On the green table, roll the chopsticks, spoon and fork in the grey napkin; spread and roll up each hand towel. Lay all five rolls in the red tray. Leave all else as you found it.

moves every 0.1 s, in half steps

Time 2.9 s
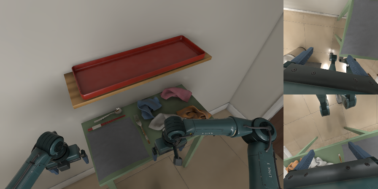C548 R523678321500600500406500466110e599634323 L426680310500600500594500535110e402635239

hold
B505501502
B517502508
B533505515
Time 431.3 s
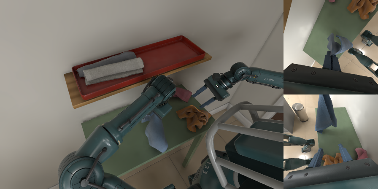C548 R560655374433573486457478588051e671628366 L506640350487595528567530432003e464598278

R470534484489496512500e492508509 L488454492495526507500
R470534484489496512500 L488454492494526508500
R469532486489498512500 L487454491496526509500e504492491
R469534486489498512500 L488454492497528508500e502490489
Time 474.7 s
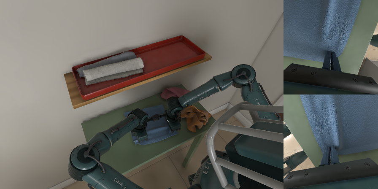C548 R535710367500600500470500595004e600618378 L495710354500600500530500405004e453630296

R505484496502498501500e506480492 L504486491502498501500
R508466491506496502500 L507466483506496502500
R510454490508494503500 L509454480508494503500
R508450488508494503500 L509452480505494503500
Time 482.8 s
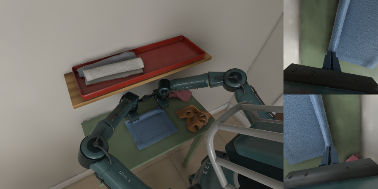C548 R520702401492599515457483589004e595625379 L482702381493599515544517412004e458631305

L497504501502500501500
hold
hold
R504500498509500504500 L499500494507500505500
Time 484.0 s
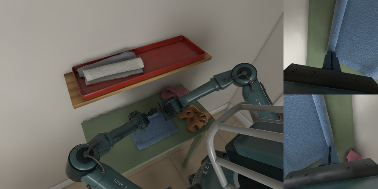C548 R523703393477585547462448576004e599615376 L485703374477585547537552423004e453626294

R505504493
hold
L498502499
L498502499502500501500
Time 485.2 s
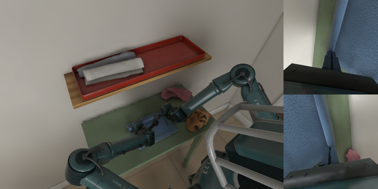C548 R524704392472577557466437569004e598616376 L486704372467566568529575441004e451633294

R506508495503502502500e505520513 L503510492508500506500e493526500
R507510493e505520511 L502510489e492526497
R507510490e501514506 L503508488
R506508492 L503508488498500499500
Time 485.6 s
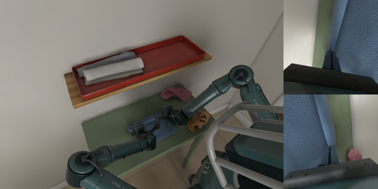C548 R525706390471577558467436569004e599619378 L487705370466563570528577443004e450637294

R503506495
hold
hold
hold
R505504496498500499500 L502506494496500499500
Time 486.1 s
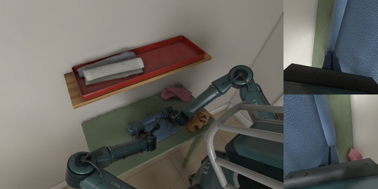C548 R525706389471577558467436569004e599619378 L487706370467564569528577442004e450637293

R506506495497500498500 L502508489494500498500
R506506492497500498500 L503508488492498497500
R506506492495500497500 L503508488492498497500
hold
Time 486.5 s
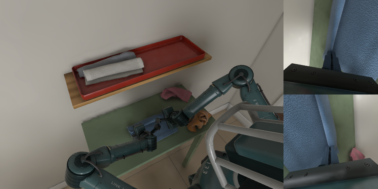C548 R526707388472578556466438570004e599619378 L488707368468567566530574440004e450637293

hold
hold
R502500497500500500510 L499500497497500501510
R503496495500500500516 L501496496497500501516
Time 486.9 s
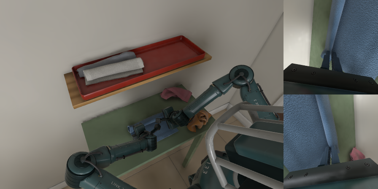C548 R526707387472579555466438571011e599619378 L488706367468568566530573439013e450636293

R503494495 L502494494
R502492494 L503494492500500500500
R503492492 L503494492
R504492491498500499508 L505492493498500499508
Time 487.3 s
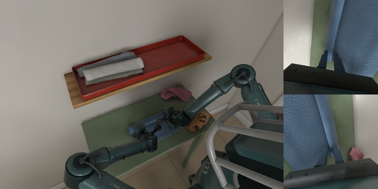C548 R527705386472579555465438571024e600618378 L489705366468568566530573439024e450635292

R507486486490500493500 L507484486489500495500
R513478477481500489500 L511476476480500491500
R514472473476500489500 L514472473476500489500
R515476471475500487504 L515476474475500487504
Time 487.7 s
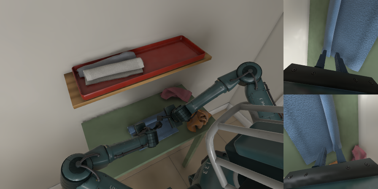C548 R530700381479587544461451578032e604615377 L491700361473579555534561429031e450630289

R513484470475500487500 L514484473471500485500
R513492470476500489500 L513492475468500483500
R513498470478500490500 L514498473465500481500
R516498470478500490500 L515498474464500482500
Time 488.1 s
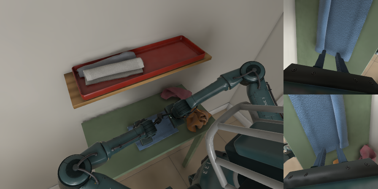C548 R533699375486595527458469585032e607615378 L494698355484593534541538417032e450626287

R516498470478500490500 L514498473465500483500e507488507
R514498473478500490500 L511498476468500483500
R507498483486500493500 L507498486479498488500
L503500495
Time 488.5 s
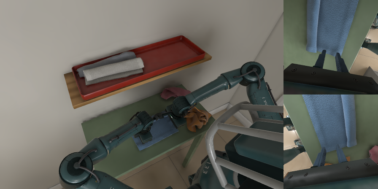C548 R535698370492599515457483588032e608616379 L496698351493599516543517412032e451625288

R501500498
hold
hold
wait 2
L501502498
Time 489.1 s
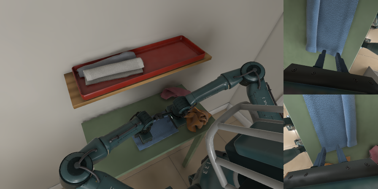C548 R535698370492599515457483588032e608616379 L496698351493598516544517412032e451625288

hold
hold
hold
R511540483492500494500 L517538478489500495500
R521572469484500491500e487534513 L535572459481500492500
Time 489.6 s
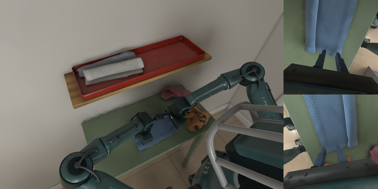C548 R536701368494599513456485589032e607618379 L498701349494599513544514411032e451627289

R517562475486500493500 L529560469485500494500
R507526490 L511526488
R501510498 L501510498
R500510500500500500494 L500510500500502500494
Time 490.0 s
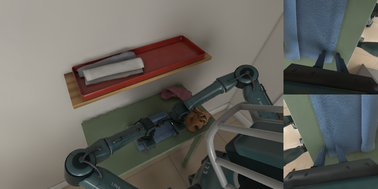C548 R538709365497600507456492590032e606622381 L501709345496600506544507411032e451630293

R499506502 L499506502
R498502503500500500492 L498502503500500500490
R497500505 L498502503
R497500505500500500493 L498502503498500499493
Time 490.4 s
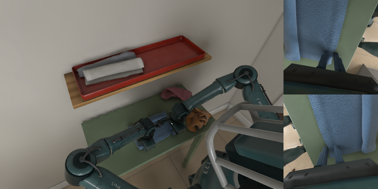C548 R538710366497600507456492590021e605623381 L501710345496600506544507410021e451631293

R497500505 L497502505
R499502504498500499500
R499502504 L498502503
hold
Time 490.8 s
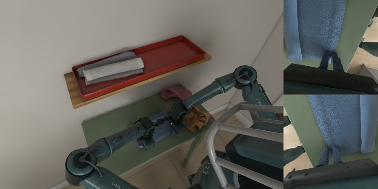C548 R538710367497600506456493590014e605623381 L501710346497600506544506410015e451631293

hold
hold
R499500502496500499495 L498502503497500498495
R497500505494500498500 L497502505495500497500
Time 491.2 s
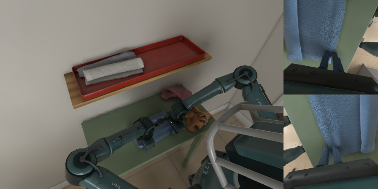C548 R537710367497600505456494590012e606624381 L501710346498600505544506410012e451631293

L497502505497500498497
R499502502498500499497 L498502503498500499497
hold
L498502499500500500497
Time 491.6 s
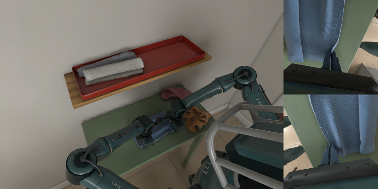C548 R537710367498600503456496590005e606624382 L501710347499600503544504410005e451631294

hold
R500502500500500500497
hold
hold
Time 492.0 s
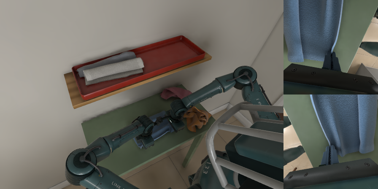C548 R537710368498600503456496590003e606624382 L500710347499600504544504410003e451631293

L500502500499500502504
hold
R501506498498500499504
hold
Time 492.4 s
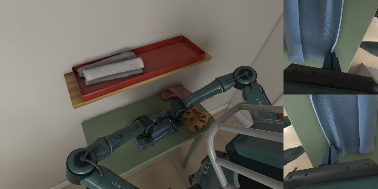C548 R537710367498600503456496590004e606624382 L501710347498600503544504410004e452631294

hold
R500502500500500500490
hold
R500496500
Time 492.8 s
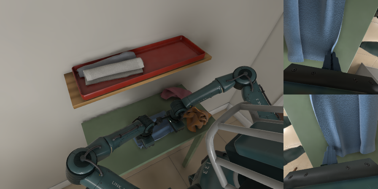C548 R537710367498600503456497590000e606624382 L501710347498600503544504410004e452631294

R499486502
R499482502500500500530
R499486502
R499492502
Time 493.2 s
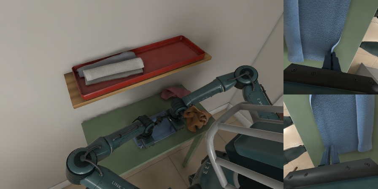C548 R537707368498600503456497590011e606623381 L500710347498600503544504410004e452631294

R499494502
hold
R500498500
hold
hold
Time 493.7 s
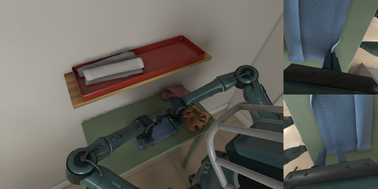C548 R537706368498600503456497590030e607623381 L500710347498600503544504410004e452631294

hold
R503506495500500500503
R505512489
R504514491
R501514496
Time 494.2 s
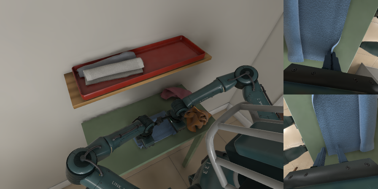C548 R538708366498600503456497590033e606623382 L501710347498600503544504410004e452631294

R500512500
R500510500500500500493
R501506503
R501504503500500500490
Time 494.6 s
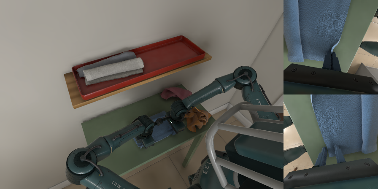C548 R538710366498600503456497590026e606624382 L500710347498600503544504410004e452631294

R499502504
R498502503501500498495
R498502503
R499502502
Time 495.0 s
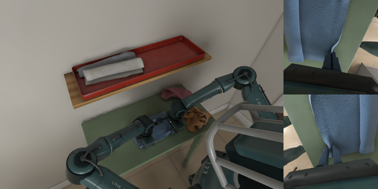C548 R537710367498600504456496590014e605624382 L500710347498600503544504410004e452631294

R499502502
hold
hold
R498502503497500501496
R498500506496500499500
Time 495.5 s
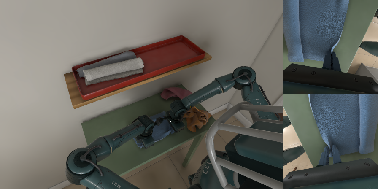C548 R537710367498600503456497590010e606625382 L500710347498600503544504410004e452631294

R499502504497500498497
hold
R500502500500500500497
hold
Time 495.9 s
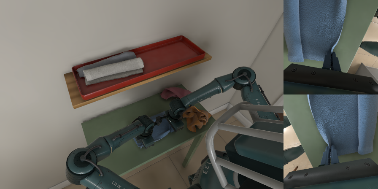C548 R537710368499600502456498590004e605625382 L500710347498600503544504410004e452631294

hold
hold
R495480511505500503500 L493482510503500499500
R488460521511500505504 L488462521508500503500
R484450530514500507500e506464487 L484452530513500506500e506472492
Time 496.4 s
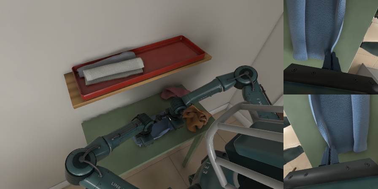C548 R536706370497600505456494590004e606623381 L499706349497600506543506410004e451630293

R483454535519500508500 L482454536516498509500
R482456536520500509500 L480454540519500511500
R481456538519500511500 L480454540519500511500
R480462540519500511500 L480462540520500509500
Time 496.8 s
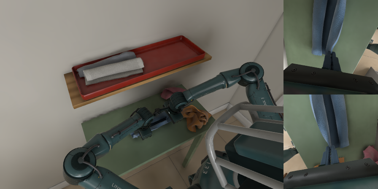C548 R532696378491598519457479588004e608616379 L495696357491598518543521412004e452625291

R480470540520500509500 L480470540520500509500
R480474540520500509500 L480472540519500511500
R480478540518500510500 L479476541518500510500
R481496542516500509500 L478496543516500509500e504496508
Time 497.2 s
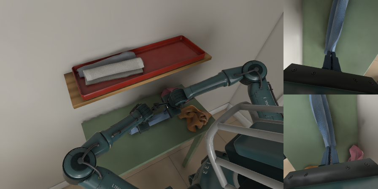C548 R528690386484593532459464584004e608614377 L491690366484593532541536416004e453623291

R478518546513500506500 L476520546513500506500
R477532547 L476534546
R479538544500500500500 L478538543500500500500
R485534533493500495500 L485536533493500495500
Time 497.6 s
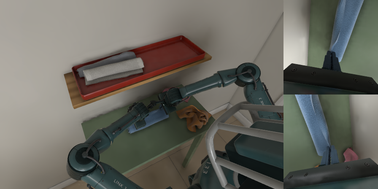C548 R523696396482591536460459582004e604618379 L486695376482591536540541418003e454626296

R490530522489500495500 L490530522489500495500
R490526518487500494500 L490528518487500494500
R492526519484500491500 L490528518484500491500
R491526520478500490500 L488528518478500490500
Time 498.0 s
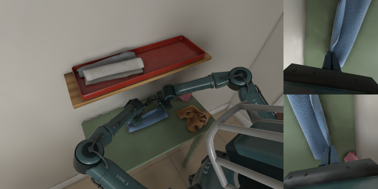C548 R521702401487595527458470586004e600625381 L484702380487595527542530414003e456631301

R490524522471500485500 L488524521470500487500
R492520519470500484500 L491520520469500486500
R494516513471500485500 L493516514473500486500
R497510508481500492500 L497508508484500491500e521510526
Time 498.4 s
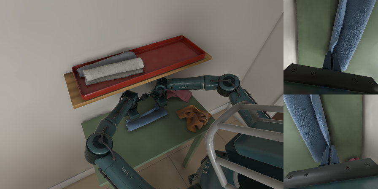C548 R519706404496600508456491589004e592635380 L482706384496600508544509410003e461637311

hold
hold
L498500499500500500500
L498500499
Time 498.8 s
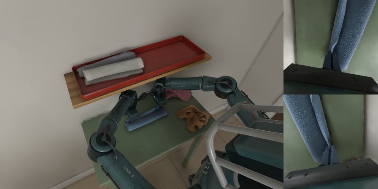C548 R519707405498600503456496590004e591637380 L482707385498600503544504410003e463636312

L500500500
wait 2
R500500500
hold
R500500500500500500510 L500500500500500500511
R499502502 L499502502
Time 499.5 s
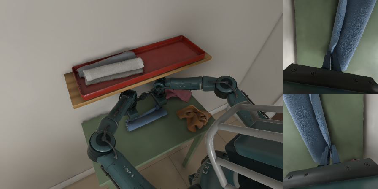C548 R519707405498600503456496590012e591637380 L482707385498600503544504410010e463637312

R499504504 L498502503
R497504505 L497502505
R494502508 L496502509
R493502514504500501500 L494504515503500502500
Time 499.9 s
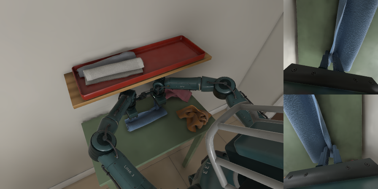C548 R518707406498600503456496590014e589638380 L481707386498600503544504410014e463637313

R492504519506500502500 L492504519505500503500
R491502520508500503500 L489502519507500505500
R487502525511500505504 L486502524509500504504
R483500535516500509500 L482502534515500506500
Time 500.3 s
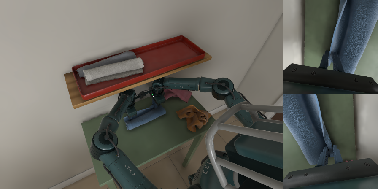C548 R516708412495599511456488589018e588639379 L479708391495599510544511411018e464638314

R484486530516500509512 L486486531516500509515
R493458514511500505500 L495456514511500505500
R506446485503500502523 L507448486503500502523e492464483
R522462454494500498500e531456504 L519464458497500498500e485466475
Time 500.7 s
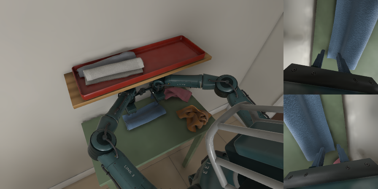C548 R515700412492598516457482588043e590634379 L478700392492598516543518412043e464634312

R531480437489500495500 L528480444491500496500
R535486432489500495500 L531486441489500495500
R527490446491500496500 L523490453492500494500
R514494473 L511494476495500497500
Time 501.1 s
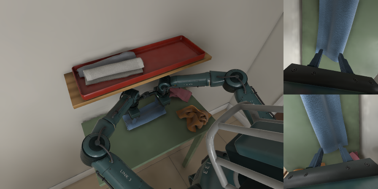C548 R521697400495599510456489589050e597627380 L483697382495599510543512411050e460631306

hold
hold
hold
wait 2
R497502501
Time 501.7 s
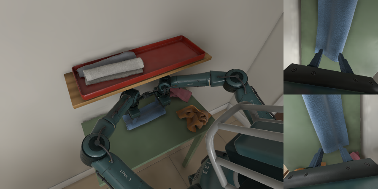C548 R522697399495599509456490589050e597627380 L484697381495599509543510411050e460630306

hold
R500500500
hold
hold
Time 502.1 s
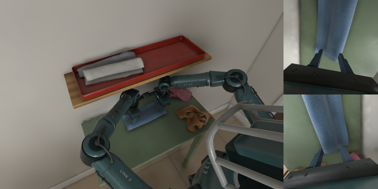C548 R521697399495599509456490589050e597627380 L484697381495599509543510411050e460630306

R501524491490500493511 L504524483489500495512
R501546484482500490500 L508546471482500490500
R501548488486500493500 L505548479486500493500
R501534496 L501534491e503510507
